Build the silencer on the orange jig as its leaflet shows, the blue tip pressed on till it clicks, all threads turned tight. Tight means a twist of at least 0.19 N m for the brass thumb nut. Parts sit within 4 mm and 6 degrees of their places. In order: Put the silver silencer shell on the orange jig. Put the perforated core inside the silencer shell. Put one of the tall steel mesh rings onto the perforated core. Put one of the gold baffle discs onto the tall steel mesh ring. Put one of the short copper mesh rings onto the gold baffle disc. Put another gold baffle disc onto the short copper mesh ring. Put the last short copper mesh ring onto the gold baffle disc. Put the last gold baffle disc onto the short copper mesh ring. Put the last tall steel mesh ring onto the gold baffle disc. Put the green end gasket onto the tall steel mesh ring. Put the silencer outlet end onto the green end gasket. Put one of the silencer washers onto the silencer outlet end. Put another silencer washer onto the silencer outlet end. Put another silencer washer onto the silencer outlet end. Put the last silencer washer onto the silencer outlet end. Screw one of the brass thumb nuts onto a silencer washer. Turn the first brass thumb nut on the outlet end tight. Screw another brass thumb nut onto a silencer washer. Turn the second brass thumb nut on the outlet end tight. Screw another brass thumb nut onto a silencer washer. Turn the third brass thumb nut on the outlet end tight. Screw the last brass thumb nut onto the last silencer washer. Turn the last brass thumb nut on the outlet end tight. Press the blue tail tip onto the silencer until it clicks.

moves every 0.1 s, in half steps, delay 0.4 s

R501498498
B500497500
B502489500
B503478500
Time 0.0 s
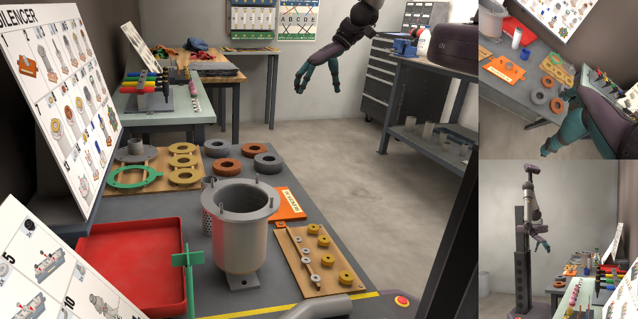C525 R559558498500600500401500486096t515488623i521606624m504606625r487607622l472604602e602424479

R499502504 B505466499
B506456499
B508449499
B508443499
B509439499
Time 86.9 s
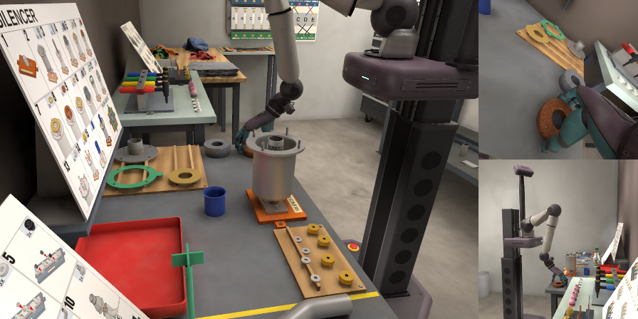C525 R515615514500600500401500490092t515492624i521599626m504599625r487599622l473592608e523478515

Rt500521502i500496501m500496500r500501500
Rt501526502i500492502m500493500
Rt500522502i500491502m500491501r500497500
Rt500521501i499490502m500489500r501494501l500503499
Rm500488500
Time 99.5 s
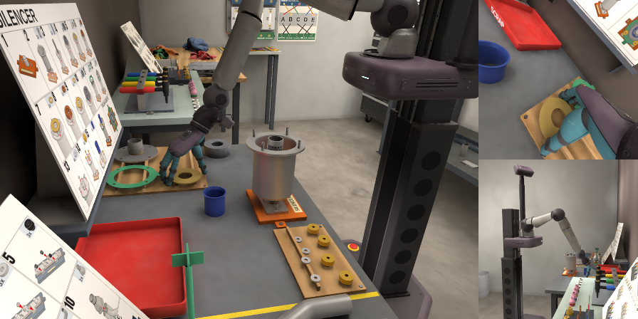C525 R463613461500600500419500441096t515488623i521605624m504606625r487607622l473601604e518486509

Rt500507500i500495500m500495500r500495500l500495502
Ri500496500m500495500r500495500l500495502
Rt499501500i500502500m500495500r500495500l500494501
Rt499503501i500499500m500499500r500494500l500503499
Rt500508502i500496501m500499500
Rt500510501
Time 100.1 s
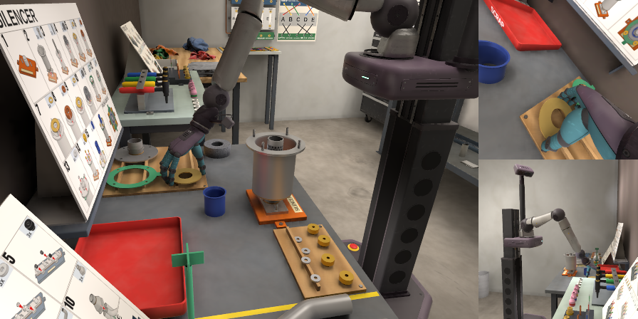C525 R463613461500600500419500441088t516495624i521597625m504599625r488599622l473591608e518486509

Rt500509501r500499500
Ri500496500m500498500
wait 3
R502484501t500509501i500496501m500497500r500498500
R504466501t500513501i500494501m500496500r500497500
R515438494500504500500i500493501
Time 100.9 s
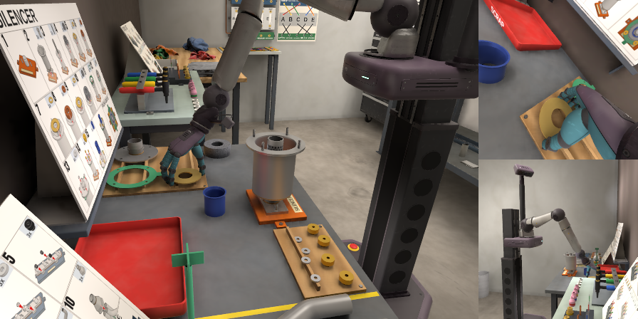C525 R463613461500600500419500441086t516496624i521597625m504598625r487595621l473593608e518486509

R531414485500508500500t500514501i499492501m500495500
R550396473500512500500r501496501
R566392468500516500500
R575392464500518500500
R577392463500520500500t499514501r500498500
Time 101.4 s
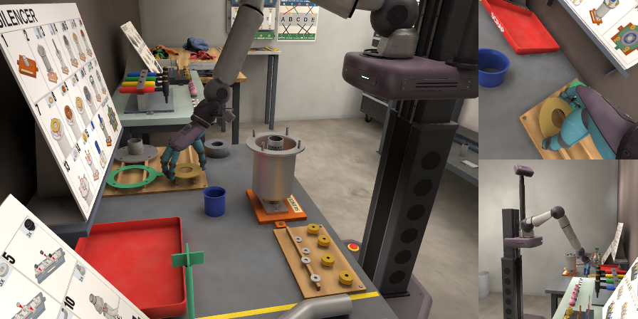C525 R464607460500600500418500442085t516497624i521596625m504598625r487595621l473593608e519481508

R578392461500520500500
R578392461500520500500
R580394460500520500500
R586400458499522498500
R595416454501524498500
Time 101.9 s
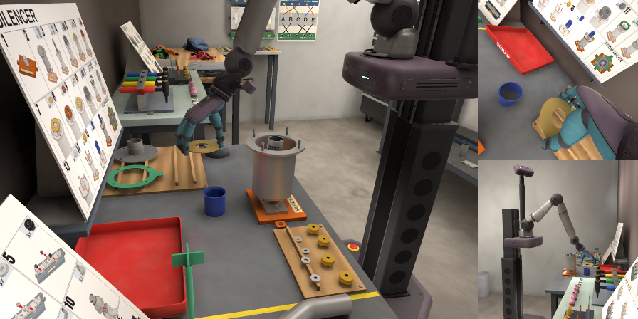C525 R478585453500600500412500452085t516497624i521596625m504597625r487595622l473593608e529455491

R604434449499526498500
R612456442500528500500e629458398
R616476441500530500500e618476405
R615500444502528499500e600496408
R604520451502526499500e580508410
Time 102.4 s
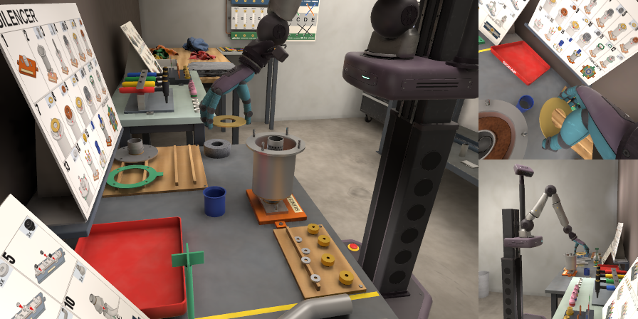C525 R495565444500600500406500467085t516497624i521596625m504597625r487595622l473593608e552435473

R575534466502520499500e541520428
R543538483500512500500e508524450
R517526495e492518473
R506514500
hold
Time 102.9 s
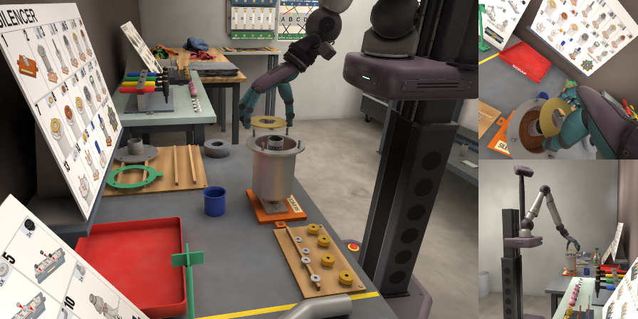C525 R518563433500600500401500486085t516497624i521596625m504597625r487595622l473593608e575429453

Rt498514501i500492501r501497500
hold
R502498501
hold
hold
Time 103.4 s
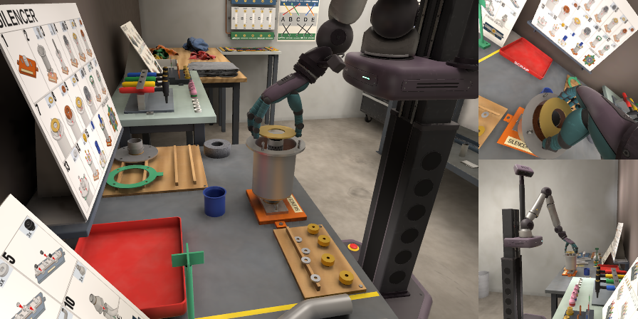C525 R522568431500600500401500490085t516497624i521596625m504597625r487595622l473593608e575433447

hold
hold
Rt500514502
R501498504
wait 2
R501498504
hold
Rt501515501i499493501
hold
R501502502
R501510498
R501516496
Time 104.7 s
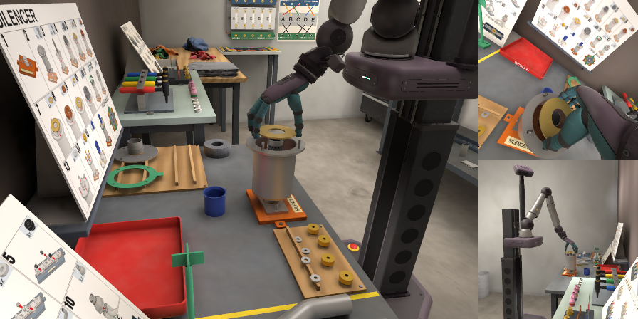C525 R522568431500600500401500490085t515497624i521596625m504597625r488595621l473593608e575432447

R501520496
R500516500
hold
hold
R503502503
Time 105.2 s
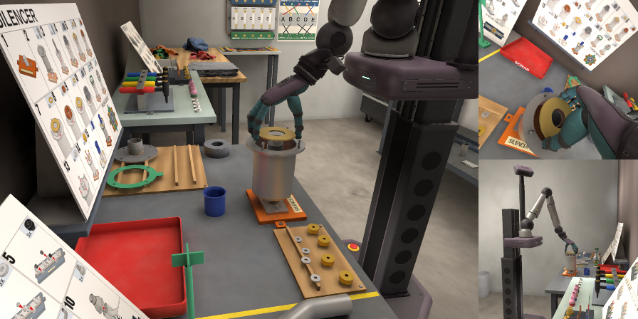C525 R522569431500600500401500490085t516497624i521596625m504597625r488595621l473593608e574434446

hold
hold
Rt500507501i500496501m500498501r500498500
Rt500499500i500499500m500499500r500499500
Rt500498500i500502500m500502500r500502500l500502499
Rt500497500i500504500m500504500r500505500l500504498
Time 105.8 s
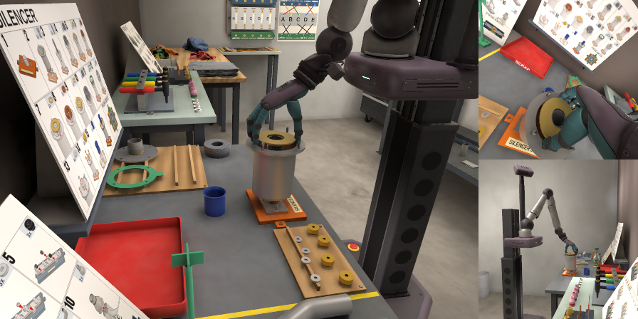C525 R521571430499600500401499490085t516497624i521596625m504597625r488595621l473593608e572435445

Rt500493499i500510499m500510500r500509500l500510495
Ri500507499m500511501
Rt499496499m500510500r500507500l499509496
hold
Rm500503500l499502499
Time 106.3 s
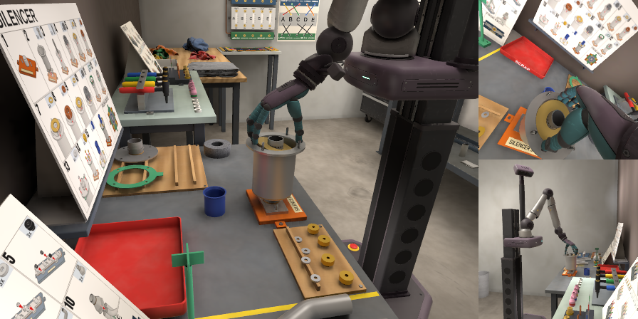C525 R522571430499600500401499490091t516493624i521600625m504599625r488598621l473594607e572435445

Rm500501500
Rm500500501
Rm500498501
R501492502
R501480502m500497500
R496458514m500497500
R487438535
R475438564m500499500
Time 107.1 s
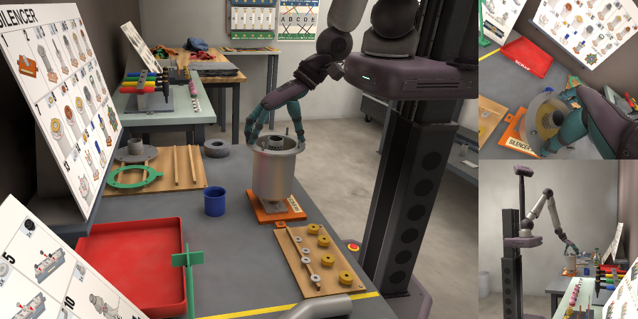C525 R522571430499600500401499490096t515487623i521606624m504610625r488607621l472605602e572435445

R460458593
R449490613
R447518619
R449538617
R452552614
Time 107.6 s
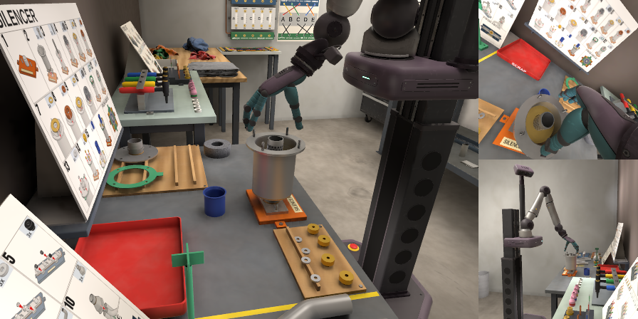C525 R519563435500600500401500490096t515488623i521606624m504607625r488607621l472605602e577429452

R451560612
R452566614
R452568614
R452568614
R451568612
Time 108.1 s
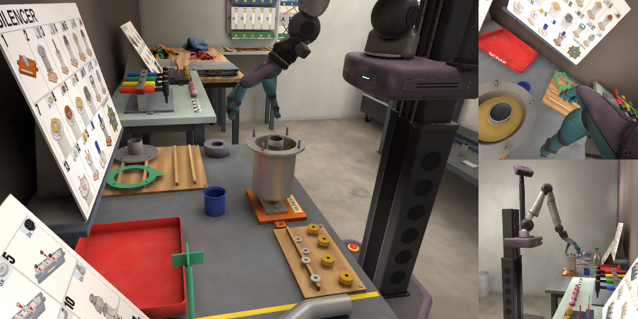C525 R508566458500600500401500490096t515488623i521606624m504607625r488607621l472605602e561430469

R452568614
R454568613
R454568613
R453566611
R454564607
